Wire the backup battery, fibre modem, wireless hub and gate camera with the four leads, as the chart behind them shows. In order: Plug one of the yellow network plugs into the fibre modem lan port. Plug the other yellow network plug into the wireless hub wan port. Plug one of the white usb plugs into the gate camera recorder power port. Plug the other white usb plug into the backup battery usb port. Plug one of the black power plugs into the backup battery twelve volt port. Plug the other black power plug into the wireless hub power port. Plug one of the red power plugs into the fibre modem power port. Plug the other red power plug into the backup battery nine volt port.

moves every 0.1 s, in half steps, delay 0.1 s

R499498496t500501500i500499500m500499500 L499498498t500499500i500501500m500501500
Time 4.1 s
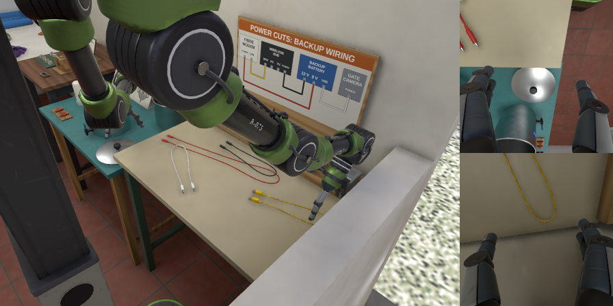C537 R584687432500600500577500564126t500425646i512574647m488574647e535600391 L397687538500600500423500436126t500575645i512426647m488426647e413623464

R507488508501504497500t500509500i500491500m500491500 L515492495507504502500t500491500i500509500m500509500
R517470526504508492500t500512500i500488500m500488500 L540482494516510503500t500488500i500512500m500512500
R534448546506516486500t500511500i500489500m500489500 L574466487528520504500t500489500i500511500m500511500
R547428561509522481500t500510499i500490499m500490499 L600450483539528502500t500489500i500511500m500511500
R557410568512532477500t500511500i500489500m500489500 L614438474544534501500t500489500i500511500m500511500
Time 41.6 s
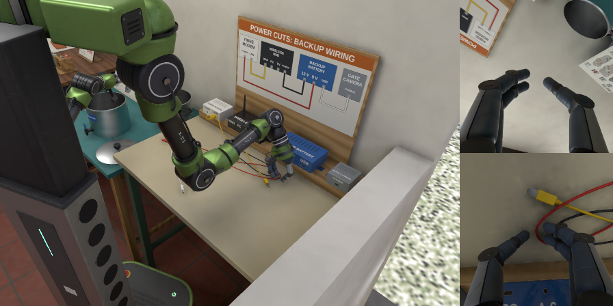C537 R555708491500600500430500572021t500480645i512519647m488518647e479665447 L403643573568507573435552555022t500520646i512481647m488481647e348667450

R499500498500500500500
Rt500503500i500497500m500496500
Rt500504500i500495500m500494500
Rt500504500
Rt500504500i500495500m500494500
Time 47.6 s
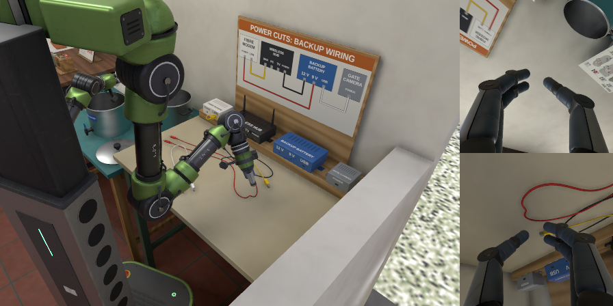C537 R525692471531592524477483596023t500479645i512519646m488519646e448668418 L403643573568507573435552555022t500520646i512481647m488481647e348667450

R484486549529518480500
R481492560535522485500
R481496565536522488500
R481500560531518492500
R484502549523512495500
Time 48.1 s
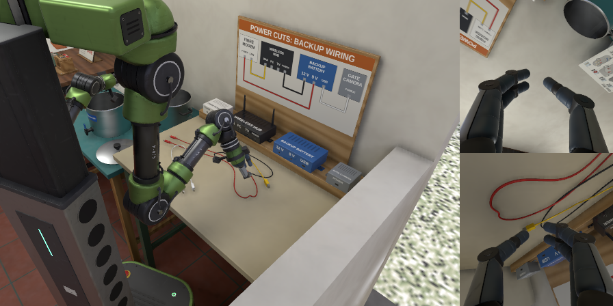C537 R522690484544582537488464593023t500479645i512519646m488519646e448668414 L403643573568507573435552555022t500520646i512481647m488481647e348667450

R489502531516506497500
hold
hold
hold
R499498498500500500500
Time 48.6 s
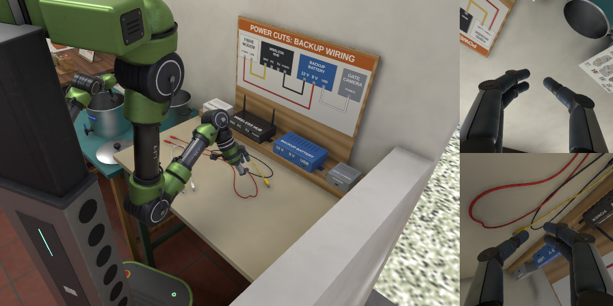C537 R521691487545579541489460591023t500479645i512519646m488519646e448667413 L403643573568507573435552555022t500520646i512481647m488481647e348667450

hold
R499496498 L499496498
R499488498e500490500 L499488498e500490500
R499476498e500476500 L499476498e500476500
R499460498e500460500 L499460498e500460500
R499448498e501450502 L499448498e501452502
R499436498e503448503 L499436498e502448506
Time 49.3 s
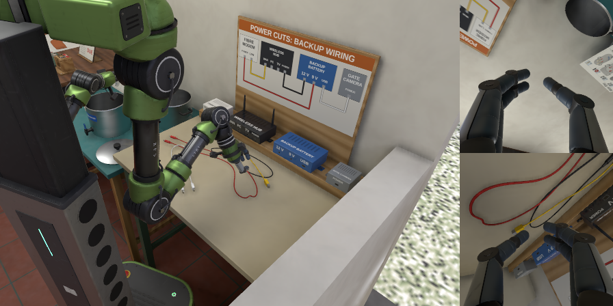C537 R521685487545580541489460591023t500479645i512519646m488519646e448662413 L403637573568507573435552555022t500520646i512481647m488481647e348662450

R500434500e503446503 L499434498e502448506
R500436500e503446503 L499436498e501446504
R499442498e501444502 L499442498e501446502
R499446498e499444498 L497446499e500444500
R499446498e499444498 L497446499e499444498
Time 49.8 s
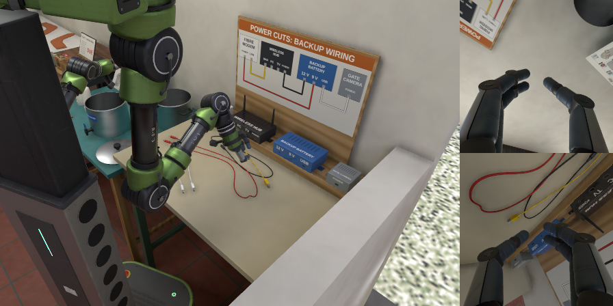C537 R521673487545579541489460591023t500479645i512519646m488519646e448651414 L403626573568507573435552555022t500520646i512481647m488481647e349651451

R499446498e499444498 L497444499e499444498
R497444499e500444500 L499444498e500444500
R497444499e500444500 L499444498e500444500
R499444498e500444500 L499444498e500444500
R499442498e500444500 L499442498e500444500
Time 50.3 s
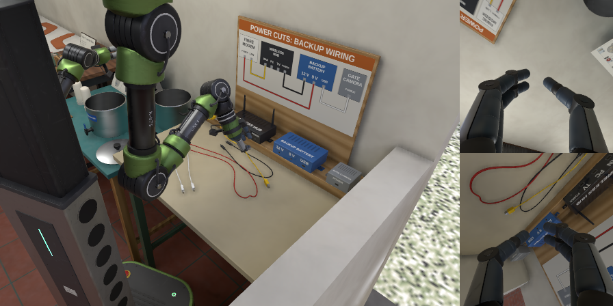C537 R521662487545580541489460591023t500479645i512519646m488519646e448640414 L403614573568507573435552555022t500520646i512481647m488481647e349639451

R499444498e500444500 L499442498e500444500
R499442498e500444500 L499442498e500444500
R499444498e500444500 L499444498e500444500
R499446498e499444498 L499446498e499444498
R499454498e499444496 L499454498e498444494
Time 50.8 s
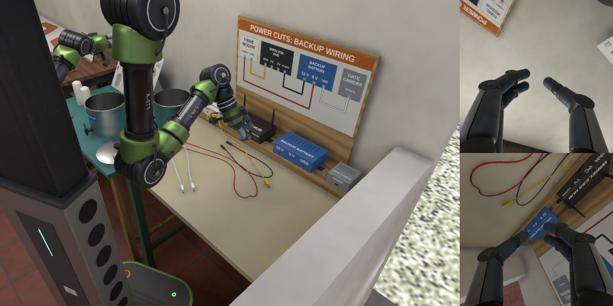C537 R521651487545580541489460591023t500479645i512519646m488519646e448629414 L403603573568507573435552555022t500520646i512481647m488481647e349628451

R499466498e496452495 L499466498e498452492
hold
hold
hold
hold
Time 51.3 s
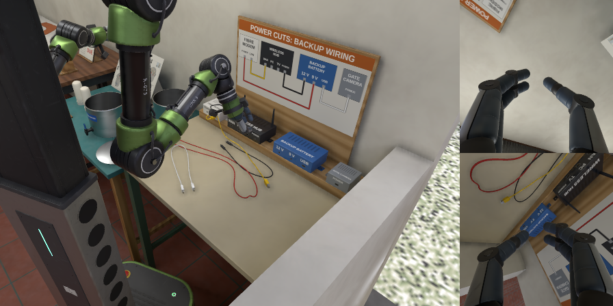C537 R521646487545580541489460591023t500479645i512519646m488519646e448623413 L403598573568507573435552555022t500520646i512481647m488481647e348622450

B500499499
B499492494
B498480485
B497466476
R512502492 B496456468
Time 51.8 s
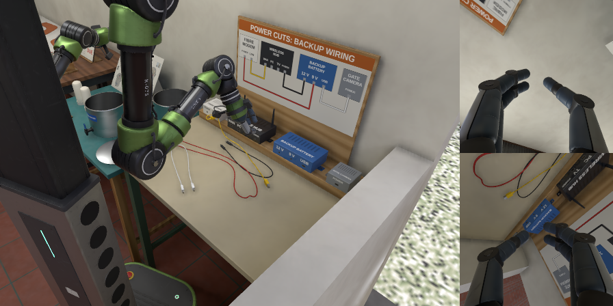C537 R532645476548579538494460592023t500479645i512519646m488519646e454623407 L419598568572507569438553558022t500520646i512481647m488481647e356622448

B495449463
B495447461
B495450464
B496458469
B497469477
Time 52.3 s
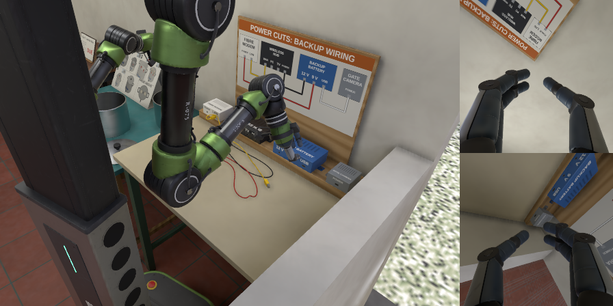C537 R561646445551580532506460591023t500479645i512519646m488519646e474623387 L461597551580508560445552566022t500520646i512481647m488481647e383622441

B498483486
hold
hold
L493500504
hold
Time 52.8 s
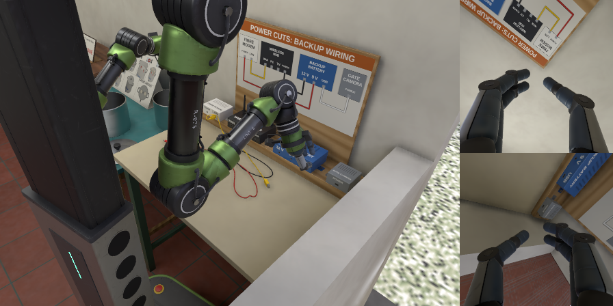C537 R563645441552579531507460591023t500479645i512519646m488519646e477623383 L464598549581507558447553567022t500520646i512481647m488481647e387622439

hold
hold
hold
hold
hold
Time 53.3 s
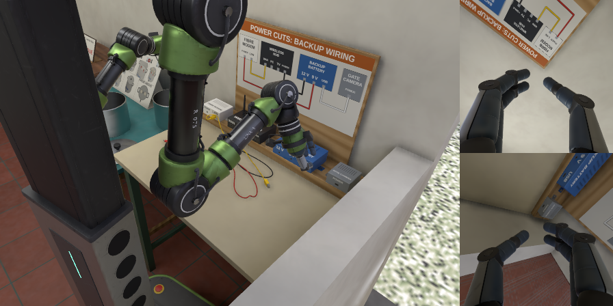C537 R564646440552580531508460591023t500479645i512519646m488519646e477623383 L466598548581507558447552567022t500520646i512481647m488481647e387622439

hold
hold
hold
hold
R496518514503506503500
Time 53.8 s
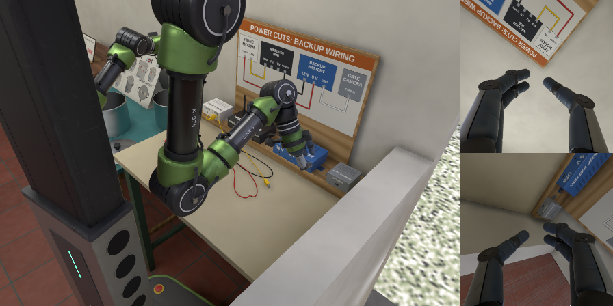C537 R564646440552580531508460591023t500479645i512519646m488519646e477623383 L465598548581507558447552567022t500520646i512481647m488481647e387622439

R489538531508510506500
R482562554512518511500
R476578569515524514500
R470588579516530518500
R467592582514532519500
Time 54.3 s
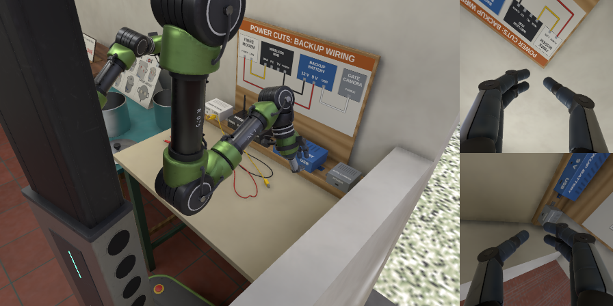C537 R560658451551581530522454586023t500479645i512519646m488519646e482623385 L465598548581507558447552567022t500520646i512481647m488481647e387622439

R465592582513536521500
R463590583512538524500
R462588585508540527500
R460586586505542530500
R461584588500544532500
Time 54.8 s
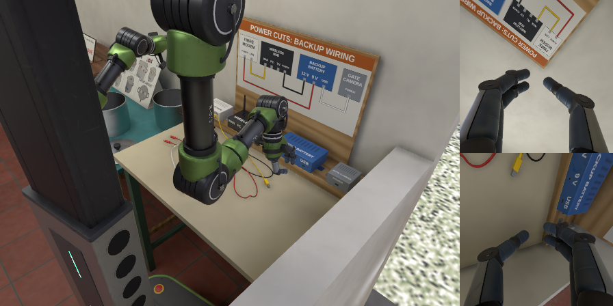C537 R552679470543588521555456571023t500479645i512519646m488519646e491624396 L465598548581507558447552567022t500520646i512481647m488481647e387622439

R460584586496548535500
R461578582489550539500
R462572573486550542500
R466562559480548544500
R469552541478546543500
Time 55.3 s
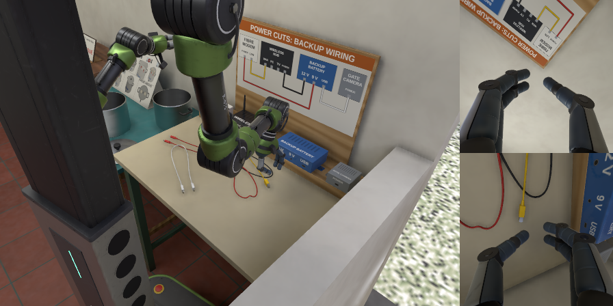C537 R545694485525597503583477551023t500479645i512519646m488519646e503621418 L465598549581507558447552567022t500520646i512481647m488481647e387622439

R478536524480538538500
R484522509484528528500
R490510501489518518500
hold
R497500499
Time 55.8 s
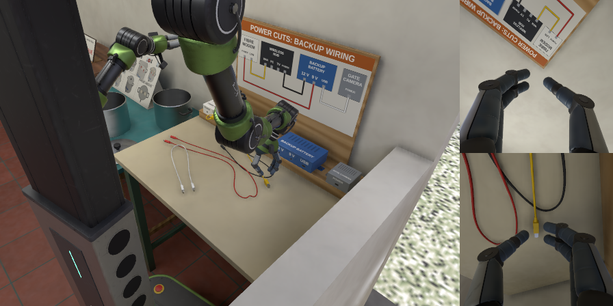C537 R542699487506599489594499535023t500479645i512519646m488519646e512615430 L465598548581507558447552567022t500520646i512481647m488481647e387622439

hold
hold
hold
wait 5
R502512493501504502500
R505526490501508504500
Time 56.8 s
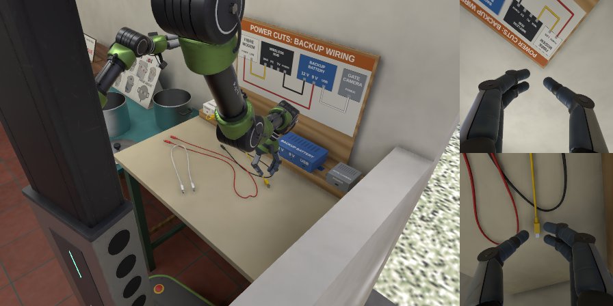C537 R541699487505599489594499535023t500479645i512519646m488519646e512615430 L465598548581507558447552567022t500520646i512481647m488481647e387622439

R506532492
R505532494
R501528497
R499524498
R499520498
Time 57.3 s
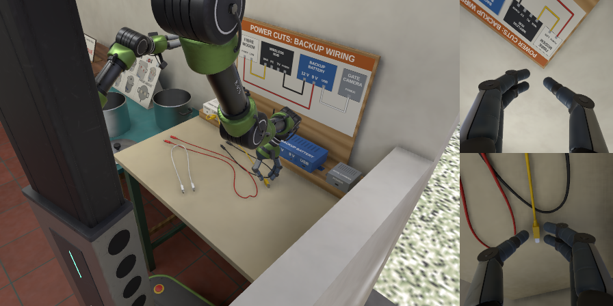C537 R542705486503599489595501531023t500479645i512519646m488519646e515613433 L466598548581507558447552567022t500520646i512481647m488481647e387622439

R499516498
R499512498
R499510498
hold
hold
